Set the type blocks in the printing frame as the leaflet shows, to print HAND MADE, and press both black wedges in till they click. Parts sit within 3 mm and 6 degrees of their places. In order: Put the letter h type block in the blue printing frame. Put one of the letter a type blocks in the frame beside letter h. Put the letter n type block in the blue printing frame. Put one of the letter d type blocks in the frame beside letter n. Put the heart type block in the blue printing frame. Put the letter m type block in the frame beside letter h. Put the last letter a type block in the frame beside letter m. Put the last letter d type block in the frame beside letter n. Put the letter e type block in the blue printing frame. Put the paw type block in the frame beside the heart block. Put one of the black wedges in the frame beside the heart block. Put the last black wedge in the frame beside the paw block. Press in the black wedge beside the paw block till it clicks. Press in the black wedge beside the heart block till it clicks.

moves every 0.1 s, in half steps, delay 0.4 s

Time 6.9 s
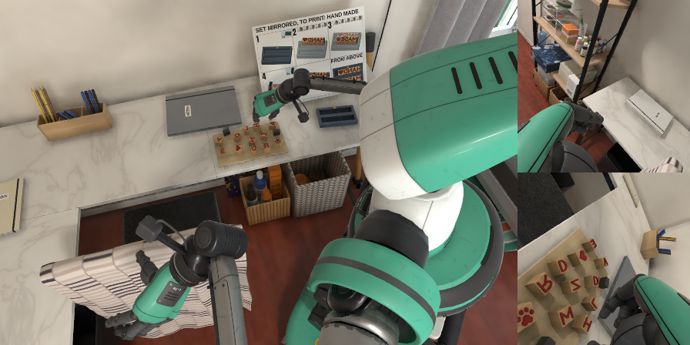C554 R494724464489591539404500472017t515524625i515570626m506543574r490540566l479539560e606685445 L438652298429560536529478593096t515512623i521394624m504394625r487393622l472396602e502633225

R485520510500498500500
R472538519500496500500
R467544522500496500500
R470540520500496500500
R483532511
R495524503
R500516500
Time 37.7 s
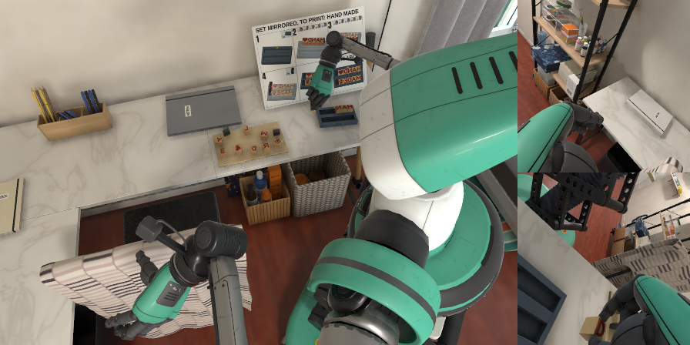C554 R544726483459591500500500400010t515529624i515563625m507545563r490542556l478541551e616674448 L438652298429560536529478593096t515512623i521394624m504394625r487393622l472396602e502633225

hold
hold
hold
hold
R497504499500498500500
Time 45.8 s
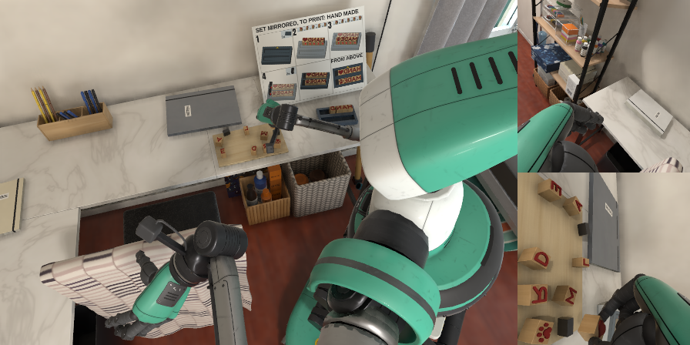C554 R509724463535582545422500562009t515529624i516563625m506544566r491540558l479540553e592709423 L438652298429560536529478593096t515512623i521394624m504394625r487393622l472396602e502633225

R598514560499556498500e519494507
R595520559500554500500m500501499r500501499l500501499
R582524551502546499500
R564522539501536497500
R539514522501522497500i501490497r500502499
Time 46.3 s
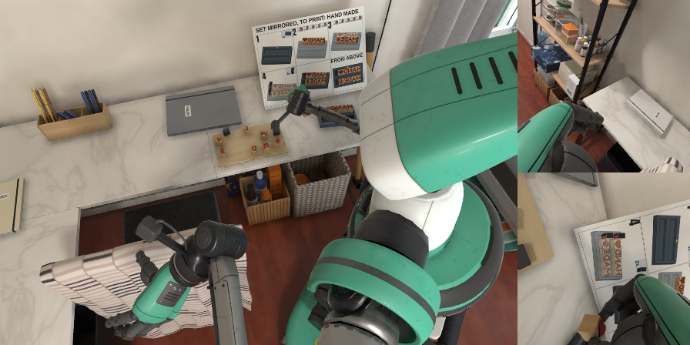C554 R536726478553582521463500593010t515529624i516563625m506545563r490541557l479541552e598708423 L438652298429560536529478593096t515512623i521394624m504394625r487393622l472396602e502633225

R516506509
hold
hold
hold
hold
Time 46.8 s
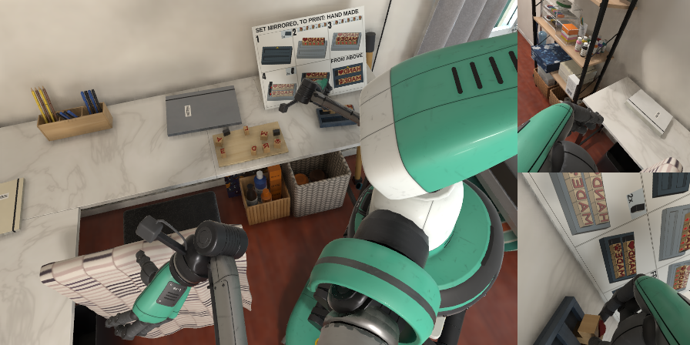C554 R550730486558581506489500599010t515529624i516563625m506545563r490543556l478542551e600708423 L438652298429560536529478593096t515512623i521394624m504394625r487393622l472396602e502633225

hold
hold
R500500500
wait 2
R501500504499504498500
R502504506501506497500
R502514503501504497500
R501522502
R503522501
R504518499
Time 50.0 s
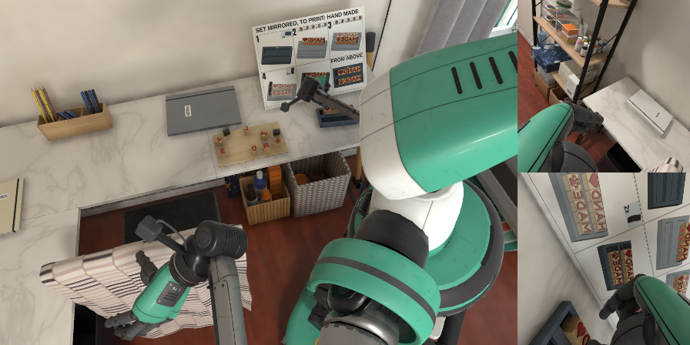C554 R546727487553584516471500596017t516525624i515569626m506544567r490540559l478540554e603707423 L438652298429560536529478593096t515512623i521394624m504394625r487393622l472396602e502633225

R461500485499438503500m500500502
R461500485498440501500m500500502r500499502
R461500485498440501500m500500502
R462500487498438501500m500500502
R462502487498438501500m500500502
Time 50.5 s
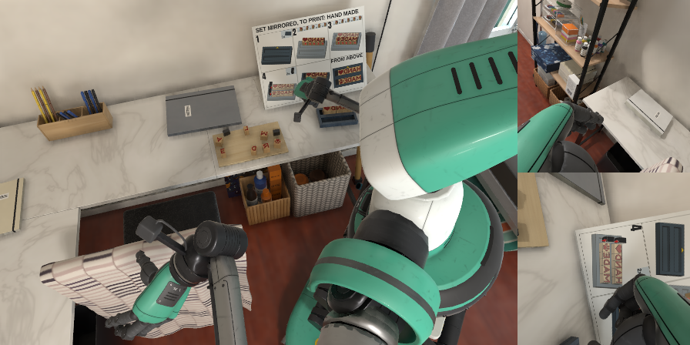C554 R533726484534586539424500565017t515525624i515569626m507544570r490541565l479539559e614704425 L438652298429560536529478593096t515512623i521394624m504394625r487393622l472396602e502634225

R462502490498440501500
R462500490498440501500m500500502
R462500490497440502500
R463498491497438502500
R463500491498438501500
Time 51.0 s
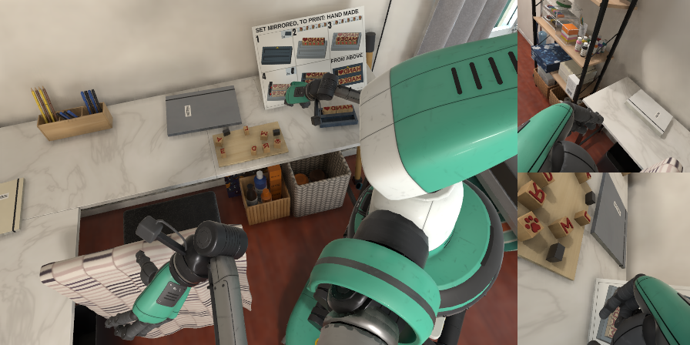C554 R522726481508586550401501514017t515525624i515569626m507544573r490540566l479539560e621696430 L438652298429560536529478593096t515512623i521394624m504394625r487393622l472396602e502634225

R463500491498440501500
R464500493498440501500e461492521
R463500491498440501500
R463504484498440501500
R465508473499438503500
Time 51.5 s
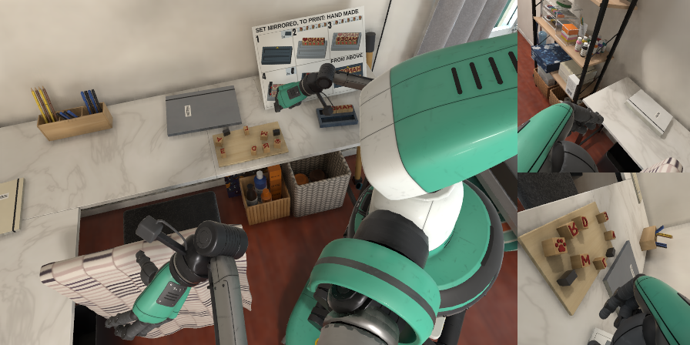C554 R510726478480587546409501458017t515525624i515569626m507544575r490540566l479539560e619685440 L438652298429560536529478593096t515512623i521394624m504394625r487393622l472396602e502634225

R468510463502438506500
R470516452504440509500
R474520447504444509500
R480518453504454509500
R485512464503466508500
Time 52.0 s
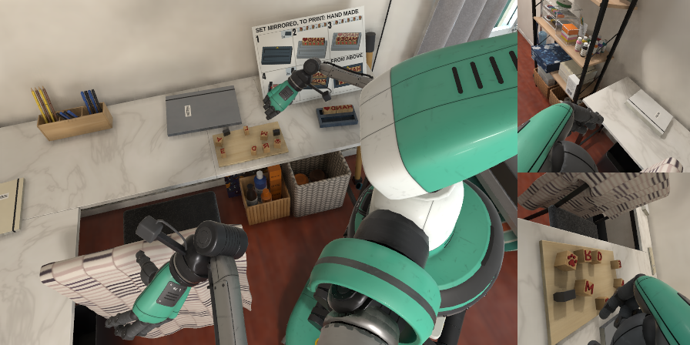C554 R500728471456586527446500416017t515525624i515569626m507544575r490540566l479539560e605688443 L438652298429560536529478593096t515512623i521394624m504394625r487393622l472396602e502633225

R492506481
R497500495500494500500
hold
hold
R499510498
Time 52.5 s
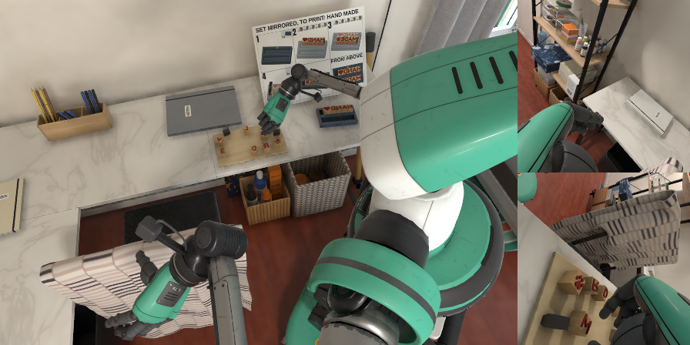C554 R494731460443581511480500402017t515525624i515569626m507544575r490540566l479539560e597692441 L438652298429560536529478593096t515512623i521394624m504394625r487393622l472396602e502633225

R497520495
R498524497
R500520500
R502518499
R502514499
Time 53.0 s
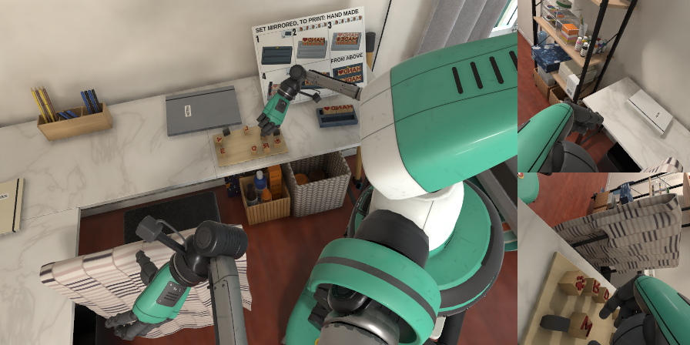C554 R494734459443582511481500402017t515525624i515569626m507544575r490540566l479539560e596692441 L438652298429560536529478593096t515512623i521394624m504394625r487393622l472396602e502633225

R500506500
hold
hold
R500500500
Rt500502500i500496500
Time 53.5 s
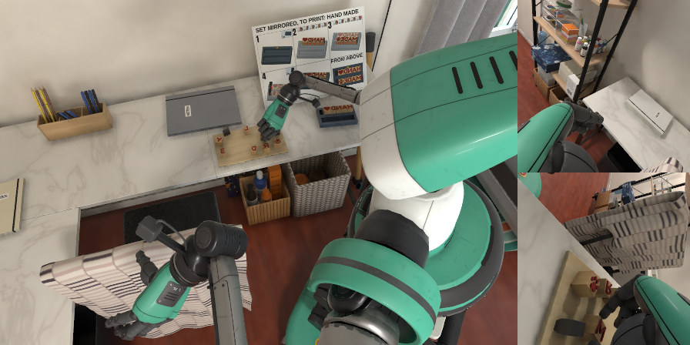C554 R494738459443582511481500402017t515525624i515569626m507544575r490540566l479539560e595694440 L438652298429560536529478593096t515512623i521394624m504394625r487393622l472396602e502633225

Rt500504500i500494500
Ri500494500
Rt500504500i500494500
Rt501500500i500497499
Rt500504499i501494498m500500499r500500499l500500499
Rt501509498i502491497m500500497r500500497l500500497
Rt501512497i502490497l501500497
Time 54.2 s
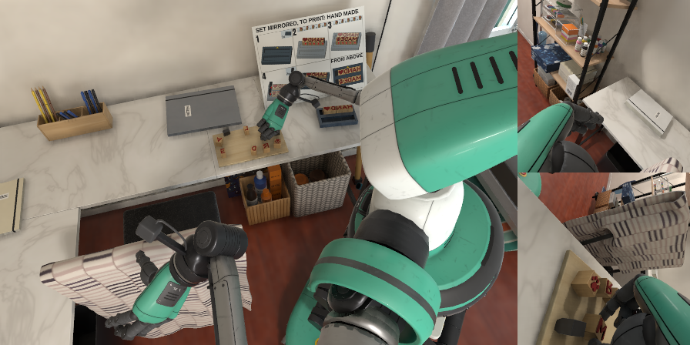C554 R494738459443582511481500402012t515527624i515564626m507544575r490540566l479539560e595694440 L438652298429560536529478593096t515512623i521394624m504394625r487393622l472396602e502633225

R500494500m500500497r500500497
R500468500t501512497i501489497m500500497r500500497l501501497
R501442502500504500500m500500497
R509442511499524498500m500500497r500500497l500500498
R517456518499546496500m500500497r500500497l500500498
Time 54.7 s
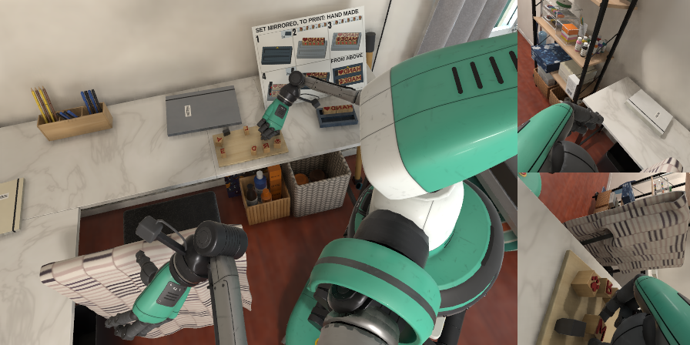C554 R494738459443582511481500402010t515528624i516562625m507544572r490540563l479539557e595693440 L438652298429560536529478593096t515512623i521394624m504394625r487393622l472396602e502633225

R523472520501556497500
R528486520499560498500m500500497r499501498l500501498
R534492515499560498500
R541494511500560500500m500500497l500501499
R543494507500560500500m500501498r500501499l500501499
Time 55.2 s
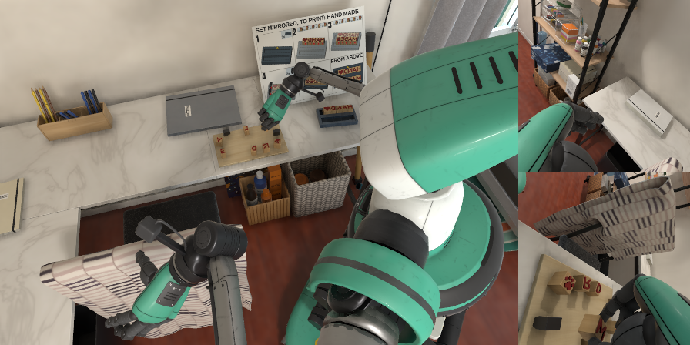C554 R496726462449583523459500409010t515528624i515562625m507544567r491540559l479539553e605690442 L438652298429560536529478593096t515512623i521394624m504394625r487393622l472396602e502633225

R545494506498560501500
R545496506498560501500e539516469
R546498508500562500500r500501499e524538457
R546496510500562500500e512546453
R547494512499562498500e502546453
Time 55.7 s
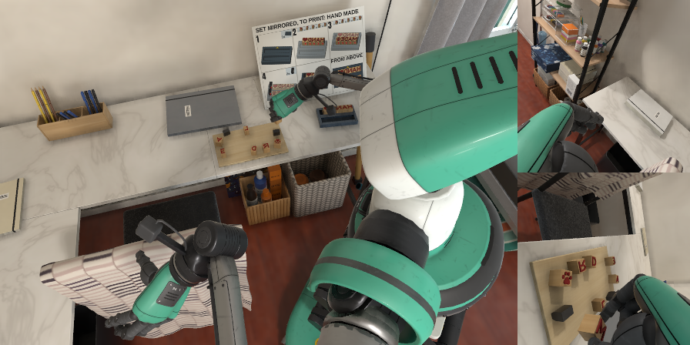C554 R508724467470584546416500445010t515528624i515562625m507545563r490541557l478541551e623685439 L438652298429560536529478593096t515512623i521394624m504394625r487393622l472396602e502633225

R547498512499562498500e493546457
R547498512499562498500
R547498512499562498500
R547496512499562498500
R546498510499562498500
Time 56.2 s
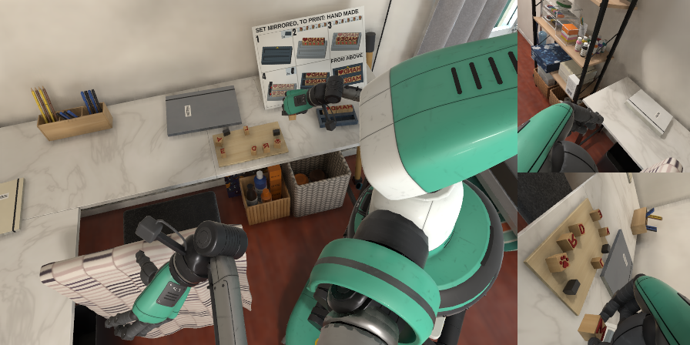C554 R521723470499584554400499499010t515528624i515562625m507545563r490542556l478541551e626696427 L438652298429560536529478593096t515512623i521394624m504394625r487393622l472396602e502633225

R547500512499562498500
R553502515501562497500
R562508514501562497500
R575516515499562496500
R586522517499562496500
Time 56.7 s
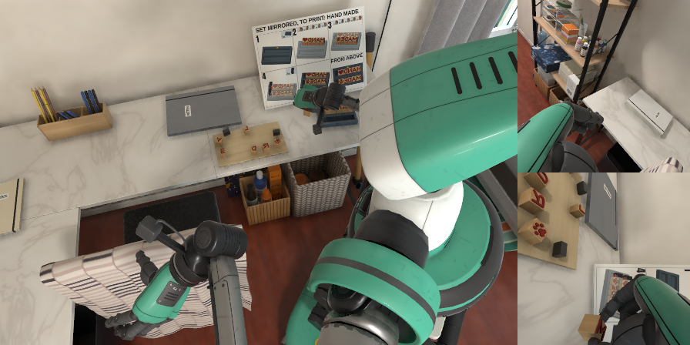C554 R535722473528585546415499553010t515528624i515562625m507545563r490542556l478541551e621704420 L438652298429560536529478593096t515512623i521394624m504394625r487393622l472396602e502634225

R594528519500562493500
R596532517500558493500
R582528515500548493500
R560522510498536494500
R532512505499520496500
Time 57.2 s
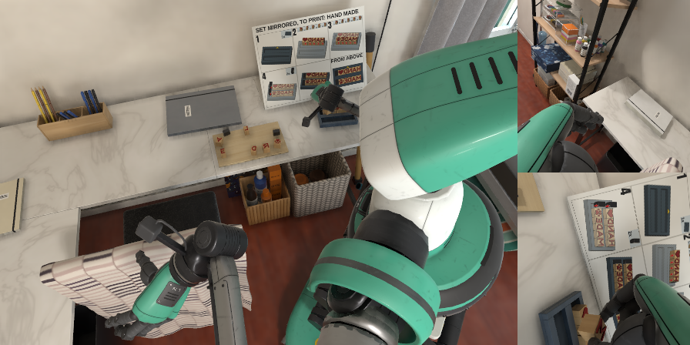C554 R556725477549584524458499591010t515528624i515562625m507545563r490542556l478541551e619708414 L438652298429560536529478593096t515512623i521394624m504394625r487393622l472396602e502633225

hold
R501502497499502498500
hold
hold
R497502499498502501500
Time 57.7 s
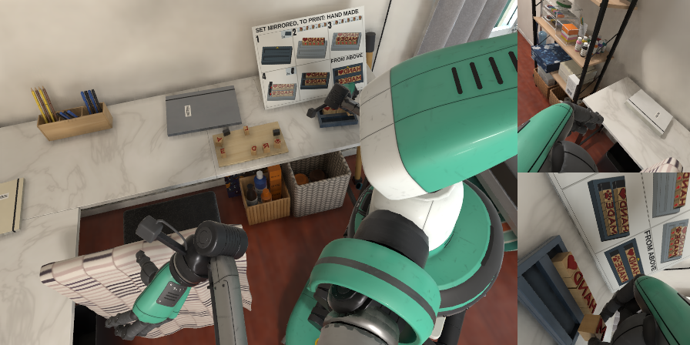C554 R573730479558582507489499599010t515528624i515562625m507545563r490542556l478541551e619709411 L438652298429560536529478593096t515512623i521394624m504394625r487393622l472396602e502633225

R496506501
R498516501
R502524499
R503524498
R504518499
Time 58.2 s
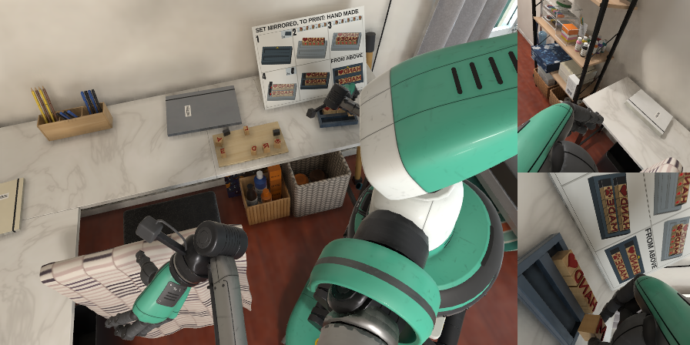C554 R572730479558582505491500600010t515528624i515562625m507545563r490542556l478541551e618710411 L438652298429560536529478593096t515512623i521394624m504394625r487393622l472396602e502633225

R506514501
R506510501
R504510499
R503510501
hold
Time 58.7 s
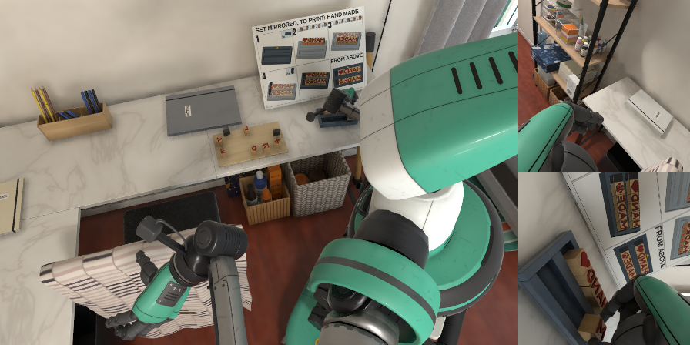C554 R573736479558582505491500600010t515528624i515562625m507545563r490542556l478541551e619710409 L438652298429560536529478593096t515512623i521394624m504394625r487393622l472396602e502633225

hold
hold
R502498499503500501500
R501492497508500502500e510496501
R501492497513500501500
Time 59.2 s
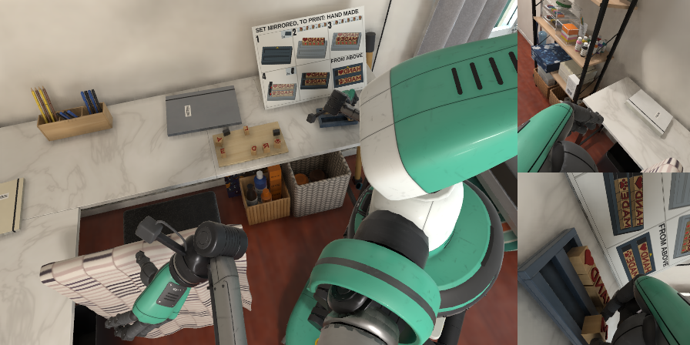C554 R573737479558582505491500600010t513529624i515563626m507545563r490542556l478541551e619710409 L438652297429560536529478593096t515512623i521394624m504394625r487393622l472396602e502633225

R501492497517502500500
R498494497517502500500
R498496497517500500500
R498496497517500500500
R498498497516500502500
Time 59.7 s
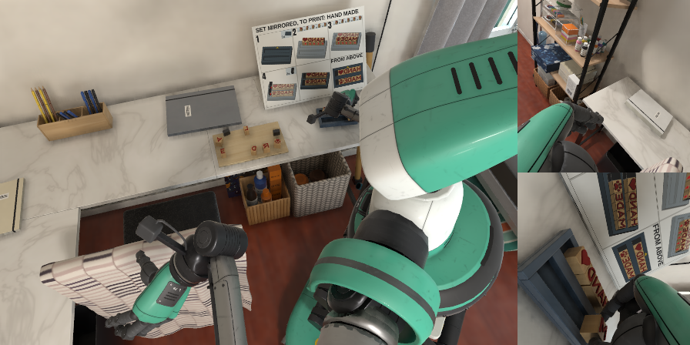C554 R573736479557581510491493599010t515528624i515563626m507545563r490542556l478541551e622710408 L438652298429560536529478593096t515512623i521394624m504394625r487393622l472396602e502634225

hold
R500498500503500501500
hold
hold
R498498501491496497500
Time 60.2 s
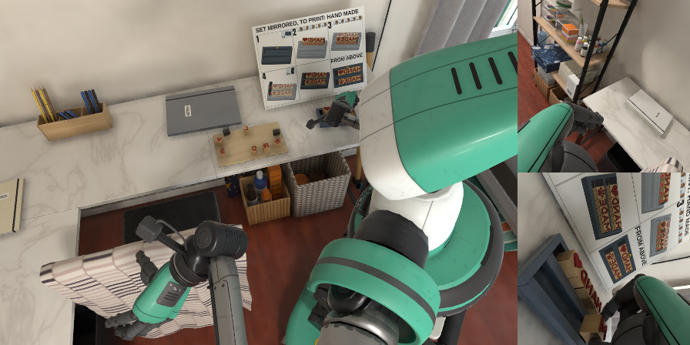C554 R573735479556580522492478597010t515528624i515563626m507545563r490542556l478541551e624709406 L438652298429560536529478593096t515512623i521394624m504394625r487393622l472396602e502634225

R498498504483492497500
R499506503488494496500
R501512502
R504514499
R507512500
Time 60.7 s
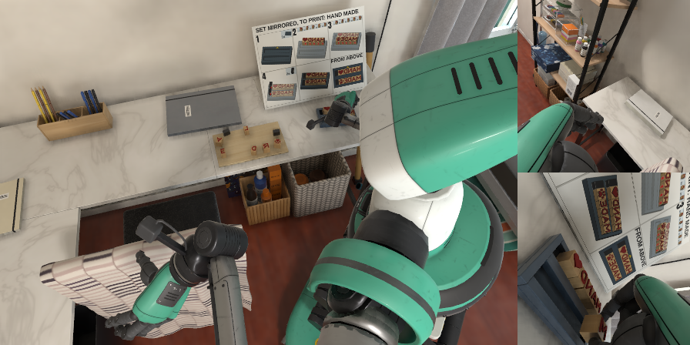C554 R572735479557580519489484598010t515528624i515563626m507545563r490542556l478541551e623709407 L438652298429560536529478593096t515512623i521394624m504394625r487393622l472396602e502634225

R504508499
R504508499498500501500
R502504499
hold
hold
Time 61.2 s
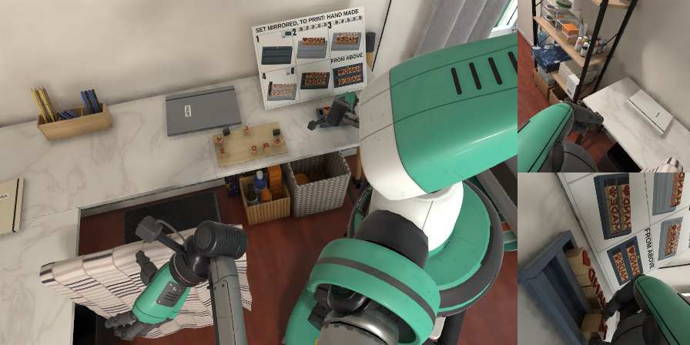C554 R573737479558580519488486598010t515529624i515563626m507545563r490542556l478541551e624709407 L438652298429560536529478593096t515512623i521394624m504394625r487393622l472396602e502634225

R501500497t501505499i501494499
Rt501500500i500499500
R501498497t500499500i500501500
R501496497t500498500i500501499
R501492497t500497500i500501499
R499484498t500497500i500502500
R492466498500496500500t500497500i500503500
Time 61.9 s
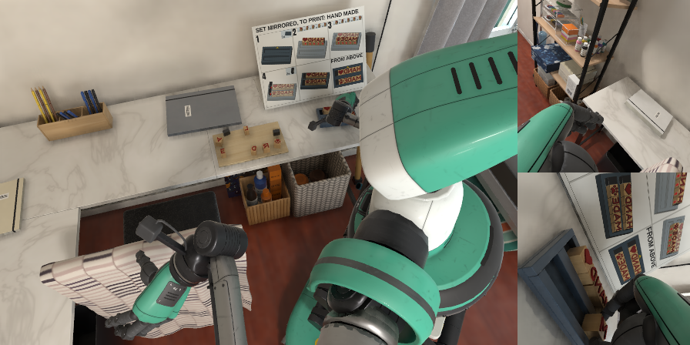C554 R573738479557580518488486598011t515529624i515565626m507545563r490542556l478541551e624709406 L438652298429560536529478593096t515512623i521394624m504394625r487393622l472396602e502634225

R476450497500488500500t500499500i500503500m500500501r500500501
R437458492501474497500m500499505r500498503l501498502e485494532
R400478488499458496500m499500506r500498506l500498505e472496538
R382490485498450497500t500499500m499500506e464498536
R378494483498448497500m500499505
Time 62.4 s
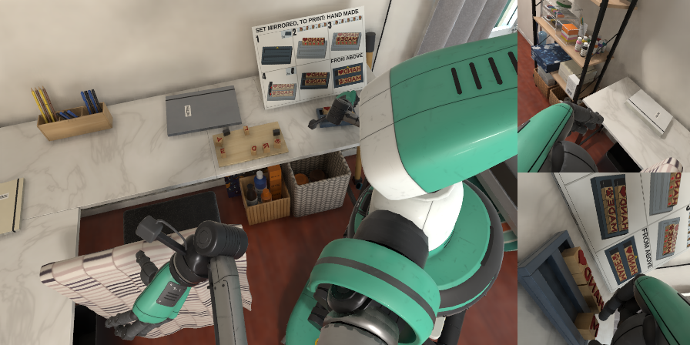C554 R572732478557580520485486598017t514525624i515568626m507545563r490542556l478541551e624709408 L438652298429560536529478593096t515512623i521394624m504394625r487393622l472396602e502634225

R380494479498444497500m500499504r500500502l501500502
R385496476499442498500m500499503r500500502
R391498474497440499500m500500502r500500502l500500502
R398500470497438499500r500500502l500500502
R402500469497436499500r500500502
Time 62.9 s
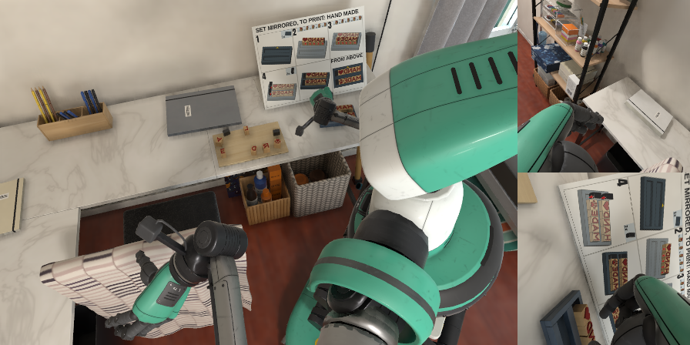C554 R544727475547578540447489584018t514524624i515570626m506544571r490540562l478539556e614708418 L438652298429560536529478593096t515512623i521394624m504394625r487393622l472396602e502634225

R405500470497438499500
R408500470497438499500l500500501
R408500470497438499500
R406500471494438499500
R407500473496438498500
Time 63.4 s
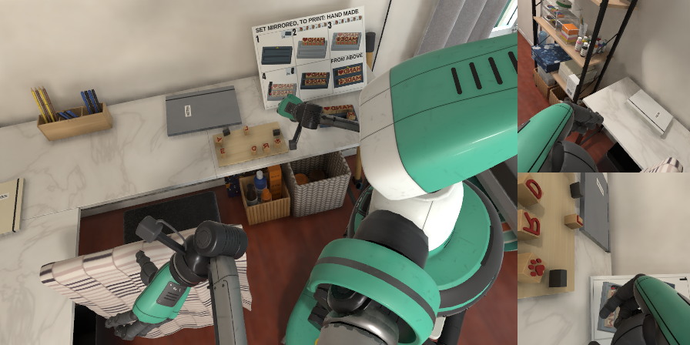C554 R514726469521578559410492543018t514524624i515570626m507543574r490540565l479539559e608706424 L438652298429560536529478593096t515512623i521394624m504394625r487393622l472396602e502634225

R411500475497436499500
R418502478497436499500
R427504481497438499500
R438506486499438498500
R447508490499438498500
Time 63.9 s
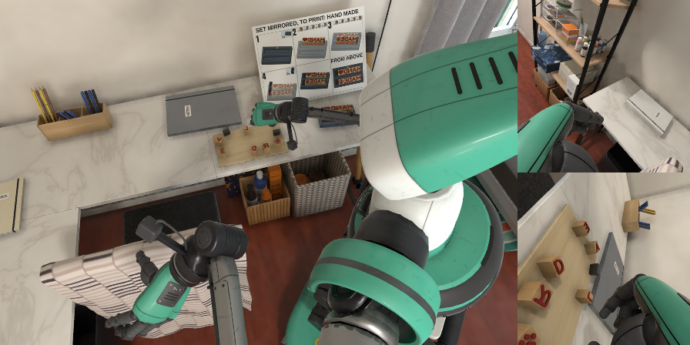C554 R488727461488579560401495487018t514524624i515570626m507543574r490540566l478539560e599699434 L438652298429560536529478593096t515512623i521394624m504394625r487393622l472396602e502634225

R452510494500438500500
R453510495500438500500
R453510495500438500500
R452510494500438500500
R454508492502442499500
